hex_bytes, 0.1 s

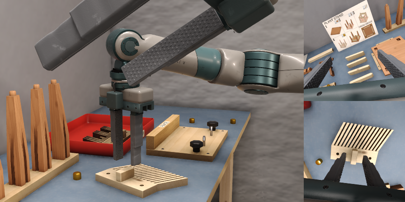R -59 326 936, 0 100 0, 75 0 -66, 46. L -49 46 402, -80 55 25, 44 24 86, 128. Base. Camera 397, 0 20 98, 100 0 0

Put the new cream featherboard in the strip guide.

80780085A800800800A36800800800800800800000800800800
